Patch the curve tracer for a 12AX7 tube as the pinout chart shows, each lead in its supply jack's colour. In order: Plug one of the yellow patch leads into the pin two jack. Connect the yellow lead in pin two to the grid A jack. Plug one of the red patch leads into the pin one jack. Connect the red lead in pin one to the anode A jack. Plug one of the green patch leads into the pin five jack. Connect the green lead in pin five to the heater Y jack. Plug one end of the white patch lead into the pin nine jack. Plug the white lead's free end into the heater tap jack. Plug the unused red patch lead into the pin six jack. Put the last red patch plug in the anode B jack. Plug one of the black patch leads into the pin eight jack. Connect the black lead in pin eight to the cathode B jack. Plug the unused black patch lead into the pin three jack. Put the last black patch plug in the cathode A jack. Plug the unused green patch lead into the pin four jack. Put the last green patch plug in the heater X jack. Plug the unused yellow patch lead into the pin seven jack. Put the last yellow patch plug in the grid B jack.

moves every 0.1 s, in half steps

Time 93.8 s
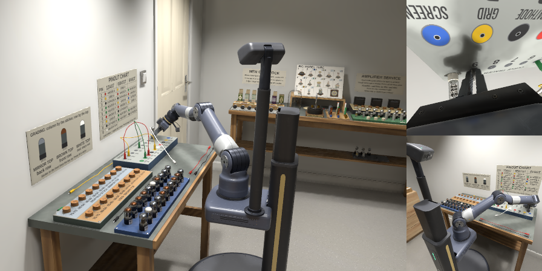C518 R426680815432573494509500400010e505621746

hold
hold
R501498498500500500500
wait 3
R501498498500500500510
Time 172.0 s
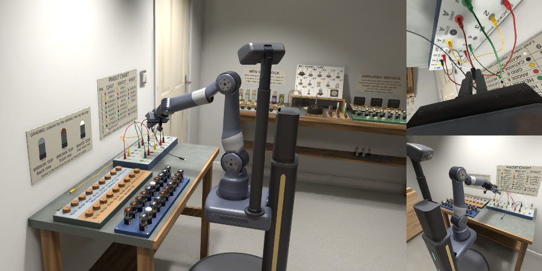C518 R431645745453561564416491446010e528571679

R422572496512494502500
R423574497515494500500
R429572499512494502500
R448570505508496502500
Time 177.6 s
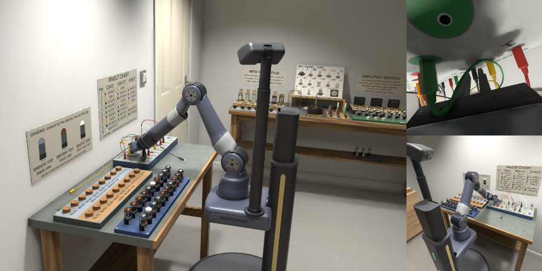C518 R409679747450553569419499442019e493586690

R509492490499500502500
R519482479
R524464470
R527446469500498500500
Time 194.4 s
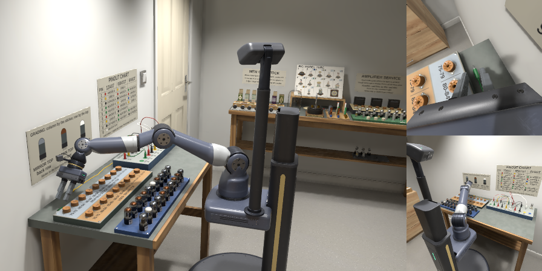C518 R363682602474577441408500540029e460628655

R501500498496502499500
hold
hold
R501498503
hold
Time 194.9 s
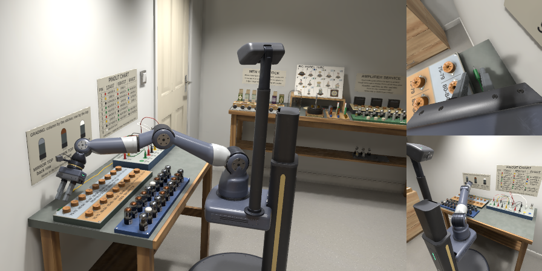C518 R362682602475576440409501540029e459629655

R501498503500500500488
hold
hold
hold
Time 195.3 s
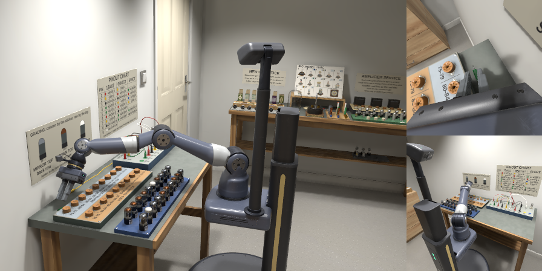C518 R362682602475576441409501540017e459629655

R502498501
R501500498503494503500
R501502496505490506500
R499506496506486508500
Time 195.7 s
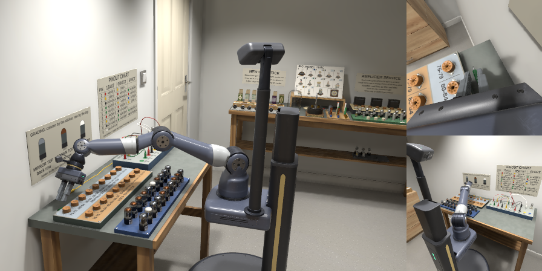C518 R362683601476577441407498536017e459631655

R499506496508486509500
R499506496506488508500
R499506496505490506500
R501512498
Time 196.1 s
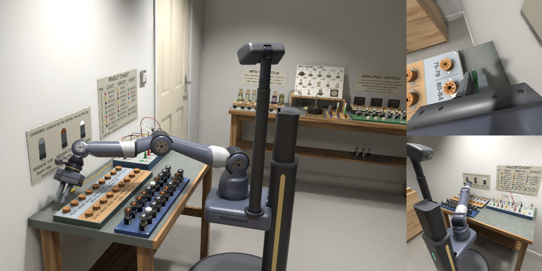C518 R361685600477578443404492527017e457636654

R502518501
R502518501499500502500
R502518501
R504518501
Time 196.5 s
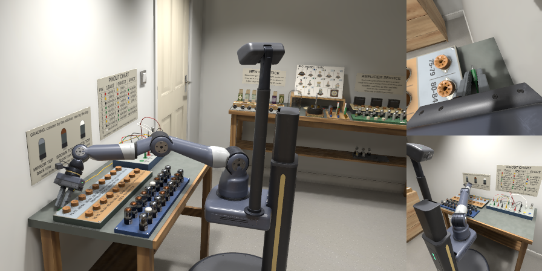C518 R361690600476578442404491527017e457636654

R502514501
R501510503
R501510503501500498483
hold
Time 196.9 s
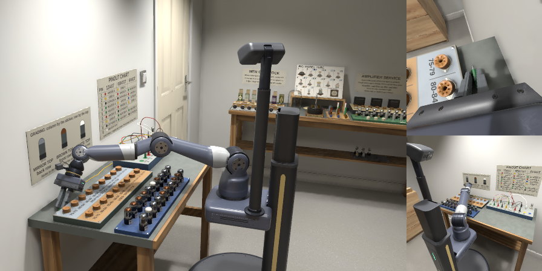C518 R361691600477578442404492527011e457637654

R501510503
hold
hold
hold
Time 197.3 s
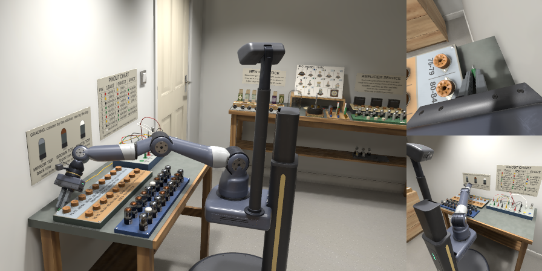C518 R361691600477578442404491527010e457637654

R499486502
R501462503
R505432506501500504500
R508416513500502506500
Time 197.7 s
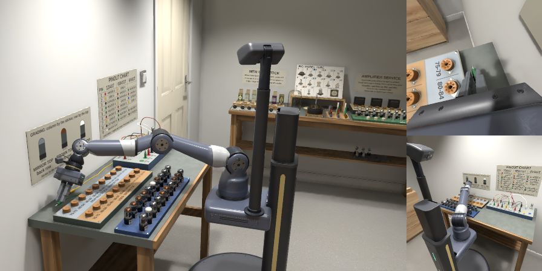C518 R362681601475578443404490527010e458634654

R514406528501504509500
R519402540505506512500
R521396546506508514500
R521400546503508516500
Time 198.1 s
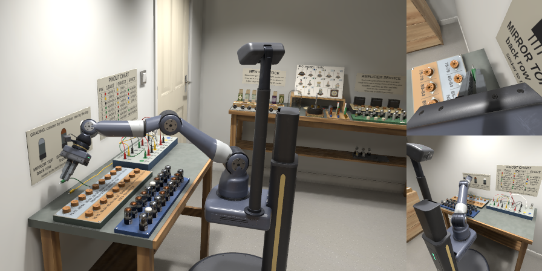C518 R365660609465577446407480532010e467613658

R519400548503508516500
R517400552505508516500
R517404553505508516500
R516404557503508516500
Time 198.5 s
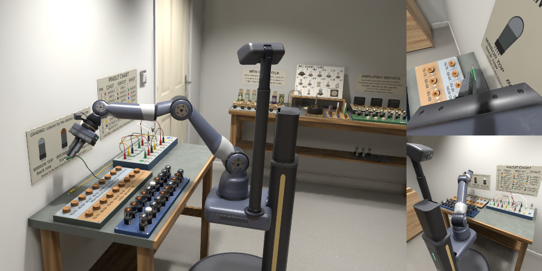C518 R369639620453573451413468536010e478597662

R517402560503510518500
R516402557505510518500
R516402557505508518500
R517406560505508516500
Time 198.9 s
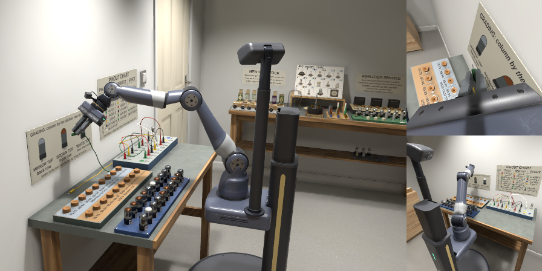C518 R372618633440567457420455541010e489587667

R524410562505508516500
R535414563508506515500
R555430565510504509500
R573450563513502506500
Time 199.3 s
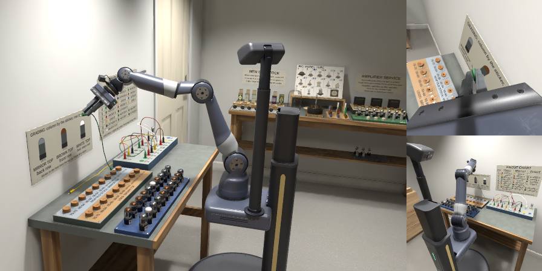C518 R381601647432564464427445541010e502580671

R586470561516498503500
R593486557516496497500
R596494553516496495500
R600496555518496495500
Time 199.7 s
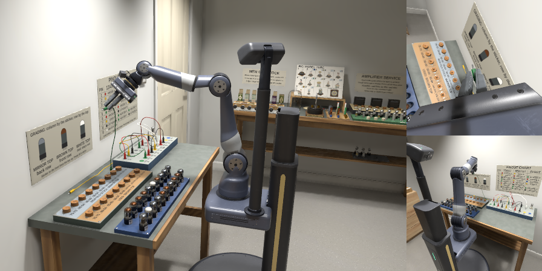C518 R401598659433568470425441532010e521572674

R600498555518496495500
R598498554517496493500
R598496554517494493500
R596496553516494495500
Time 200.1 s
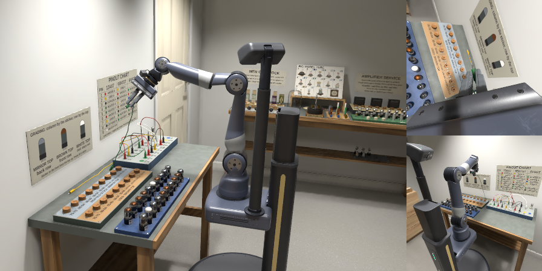C518 R423598671437574477422441521010e540570674

R598498556518496495500
R597498558518496495500
R595500564516496495500
R589502570514496494500
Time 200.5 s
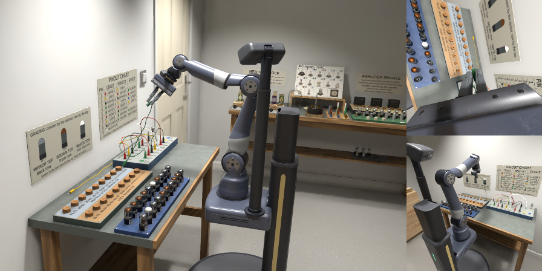C518 R444598684440578484420441511010e556571670

R583504576514496494500
R577506581514496494500
R574508584514498496500
R571510587512498495500
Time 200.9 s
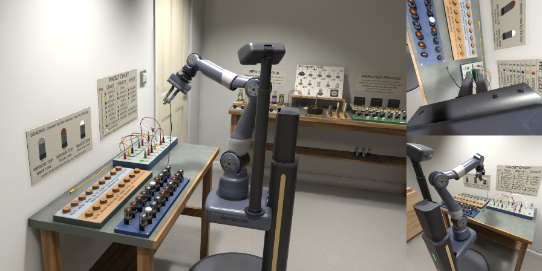C518 R461599701442581490419442503010e562573661

R570510589512498495500
R569510589512498495500
R570510589514496496500
R570510591514496496500
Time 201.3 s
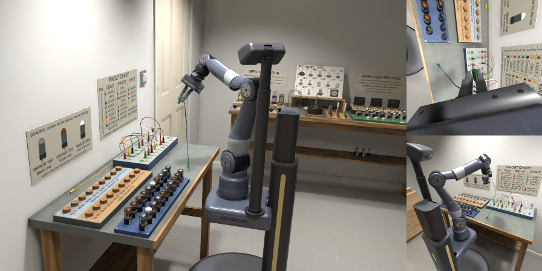C518 R477602719444583496417444495010e557573655

R568512591512498495500
R564512589512498495500
R551520591519496493500
R525528588523494493500
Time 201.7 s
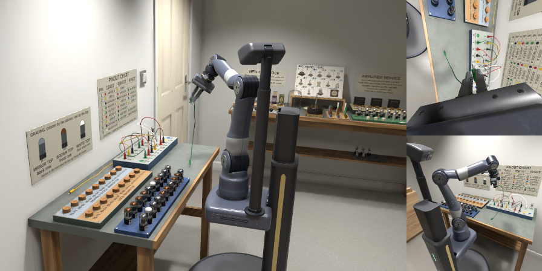C518 R489605738447585505416448486010e549571657

R473538565528492492500
R429546540532492491500
R407548523534492492500
R402548519533490494500
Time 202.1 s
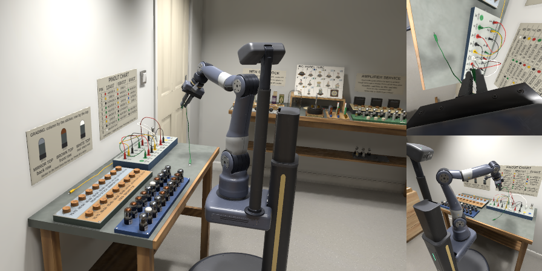C518 R474615747452585521414459470010e549570663

R402550517533490494500
R403550516531490495500
R402556513529492494500
R406560512529492494500
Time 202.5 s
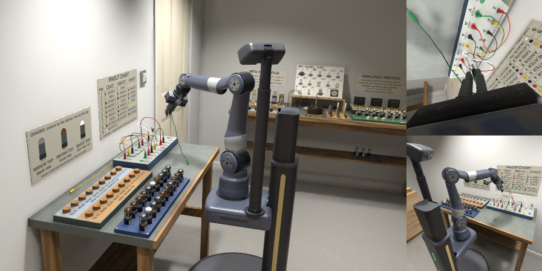C518 R454627750455581537414472457010e544570672

R410564512526492496500
R413568510525492495500
R415572509525492495500
R416574507522492496500
